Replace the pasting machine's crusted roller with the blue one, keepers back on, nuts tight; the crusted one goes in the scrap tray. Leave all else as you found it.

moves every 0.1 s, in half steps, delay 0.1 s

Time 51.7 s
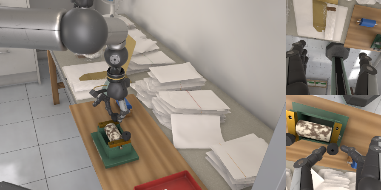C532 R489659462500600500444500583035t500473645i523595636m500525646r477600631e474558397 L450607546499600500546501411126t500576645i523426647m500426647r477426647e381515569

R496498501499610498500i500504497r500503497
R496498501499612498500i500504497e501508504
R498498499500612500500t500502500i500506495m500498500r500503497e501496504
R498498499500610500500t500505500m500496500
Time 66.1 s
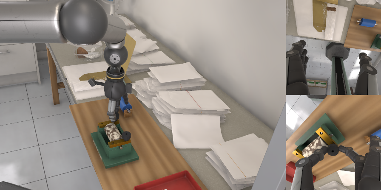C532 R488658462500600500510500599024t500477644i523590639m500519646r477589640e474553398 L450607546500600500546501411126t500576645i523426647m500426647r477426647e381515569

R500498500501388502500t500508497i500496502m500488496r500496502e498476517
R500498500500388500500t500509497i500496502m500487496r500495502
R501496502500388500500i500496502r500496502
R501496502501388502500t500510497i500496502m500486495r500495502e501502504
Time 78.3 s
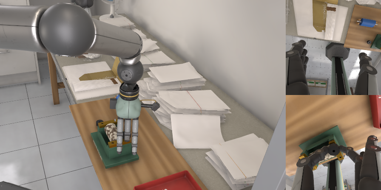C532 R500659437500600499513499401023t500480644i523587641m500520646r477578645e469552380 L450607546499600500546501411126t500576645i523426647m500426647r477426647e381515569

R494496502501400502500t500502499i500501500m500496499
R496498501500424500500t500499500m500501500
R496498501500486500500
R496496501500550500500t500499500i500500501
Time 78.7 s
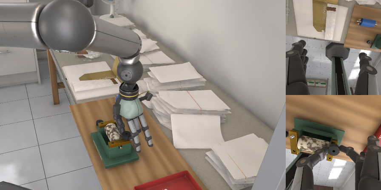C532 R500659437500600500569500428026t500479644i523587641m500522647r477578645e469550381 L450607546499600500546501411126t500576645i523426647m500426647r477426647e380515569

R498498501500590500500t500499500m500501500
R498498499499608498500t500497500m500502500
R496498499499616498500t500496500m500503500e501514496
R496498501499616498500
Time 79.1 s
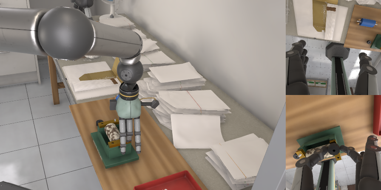C532 R500659437500600500507500400030t500477645i523586642m500524647r477578645e469553379 L450607546499600500546501411126t500576645i523426647m500426647r477426647e381515569

R498498501499616498500t500497500i500507495r500510495
R498500501499616498500i500510493r500514492
R498498501500616500500t500498500i500513490r500514492e502512506
R497498503500616500500r500513491
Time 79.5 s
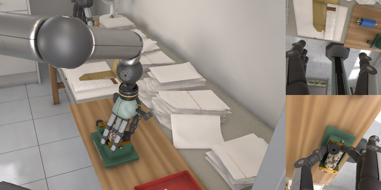C532 R500659437500600500427500431035t500474645i523591638m500526647r477588640e469557377 L450607546499600500546501411126t500576645i523426647m500426647r477426647e381515569

R497496503499616498500i500507494r500511492
R496498501498614499500i500507494r500508493
R498498499498616499500e504506505
R498498499499616498500i500506495e502496508
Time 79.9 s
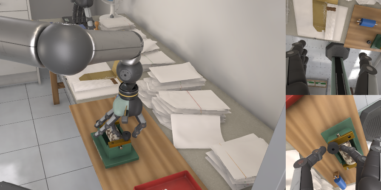C532 R500659437500600500401500512036t500473645i523598634m500526647r477600631e469559377 L450607546500600500546501411126t500576645i523426647m500426647r477426647e380515569

R498498501499616498500
R496498501500614500500r500501499e502506506
R498498501500616500500e502498508
R498498501499614498500e502496508
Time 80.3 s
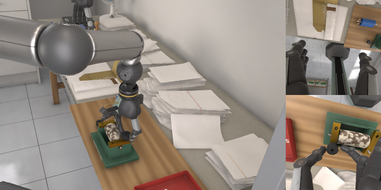C532 R500659437500600500446500584036t500473645i523602630m500526647r477602629e469560377 L450607546499600500546501411126t500576645i523426647m500426647r477426647e381515569

R498496501499616498500
R498496501499616498500e502502506
R496498499500618500500e502494508
R496498501499616498500t500501500m500498500
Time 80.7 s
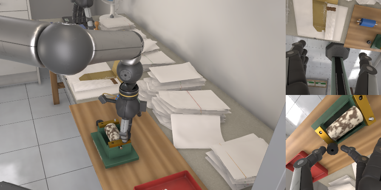C532 R500659437500600500531500595036t500473645i523602629m500526647r477602629e469559377 L450607546499600500546501411126t500576645i523426647m500426647r477426647e380515569

R498498501499614498500t500504500m500495500e501510504
R498500499500616500500m500495500e502498506
R498498501500602500500t500504500m500495500
R496496501499576498500t500504500m500495500
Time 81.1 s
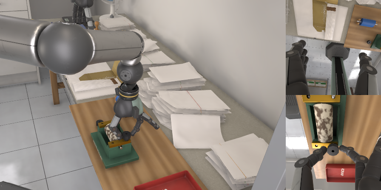C532 R500659437499600500595500531028t500475645i523602629m500521647r477602629e469559377 L450607546500600500546501411126t500576645i523426647m500426647r477426647e381515569

R496498501499514498500t500502500m500497499r500500501e502498508
R498498501500448500500t500504499i500498502m500491497r500497503
R498498499501408502500t500507497i500494505m500485494r500494505
R498498499500392500500i500492507m500488496r500494505
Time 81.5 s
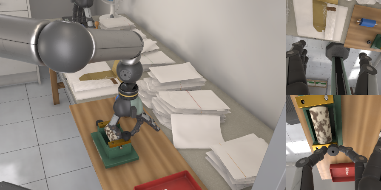C532 R500659437500600500590500543025t500477645i523601630m500519646r477601630e469559377 L450607546499600500546501411126t500576645i523426647m500426647r477426647e381515569

R499496498500384500500t500508497i500493506m500488495r500494505e503482512
R499496498500384500500t500509497i500494505m500487495r500494505
R502496499500384500500i500494504r500493505
R502496499501384502500r500493505
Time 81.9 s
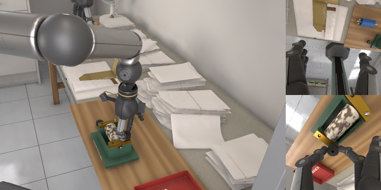C532 R499659437500600500526500597023t500477644i523593637m500518646r477594636e469556378 L450607546500600500546500411126t500576645i523426647m500426647r477426647e381515569

R502496501502382501500i500497502r500494504
R504496501502386499500i500495503r500494503
R505496503502384499500e503486512
R504496505502382499500r500496502
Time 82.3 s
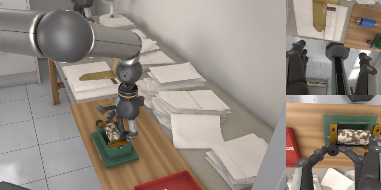C532 R499659436499600500442500581023t500477644i523587641m500518646r477586642e469554378 L450607546500600500546501411126t500576645i523426647m500426647r477426647e381515569

R504496505502384499500i500497501r500495503
R502496506502384499500
R502496508502384499500i500497501e502502508
R500496508502384499500i500496502r500499500e503500510
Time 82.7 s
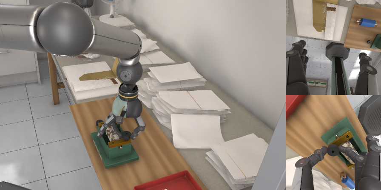C532 R500659436500600500400500508023t500477644i523583643m500519646r477581644e469551379 L450607546499600500546501411126t500576645i523426647m500426647r477426647e381515569

R498496509502380499500i500495502e503508503
R498496509501384502500e504506505
R496496509501384502500r500498501e503494512
R494496510502382501500e502498506
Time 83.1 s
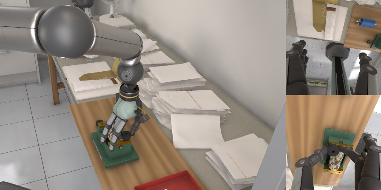C532 R500659436500600499439499421023t500478644i523578645m500519646r477580644e469551380 L450607546499600500546501411126t500576645i523426647m500426647r477426647e381515569

R494496508502384501500e502500506
R493496506502384501500e502500508
R493496504500382500500e503506503
R493496504500386500500t500506498m500489496
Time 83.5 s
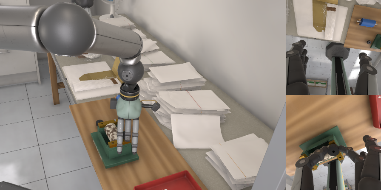C532 R501659437500600500511500401024t500478644i523578645m500520646r477578645e469551380 L450607546499600500546501411126t500576645i523426647m500426647r477426647e380515569

R492496502501396502500t500502500m500496499
R492496502501416502500t500499500m500501500
R494496500501452502500
R496498501500484500500t500499500
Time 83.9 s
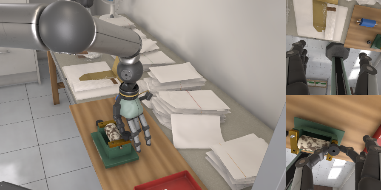C532 R500659437500600500572500431027t500477644i523578645m500522646r477578645e469551380 L450607546499600500546501411126t500576645i523426647m500426647r477426647e381515569

Rt500498500m500500499
Rt500497500m500502500
R498498501500506500500t500498500m500502500
R498496501500534500500
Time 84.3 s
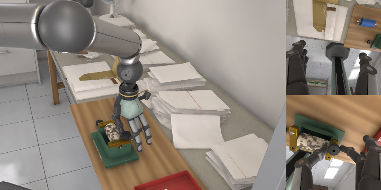C532 R500659437500600500573500432030t500475644i523578645m500523646r477578645e469551380 L450607546499600500546501411126t500576645i523426647m500426647r477426647e381515569

R498496501499566498500t500499500i500509495m500502500r500509495
R498498501499592498500t500498500i500517491r500514492
R496498499499610498500i500517490r500515491e501516496
R496498499499616498500i500514491m500501500r500514490
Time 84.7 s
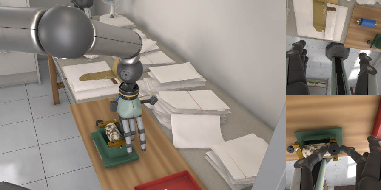C532 R500658437500600500527500404033t500474644i523590639m500525646r477588640e469553379 L450607546499600500546501411126t500576645i523426647m500426647r477426647e381515569

R498498501499614498500t500499501i500509493r500511492
R498498501500616500500i500506495r500508494e501510502
R499498502500616500500r500505496
R497496503499614498500i500504496
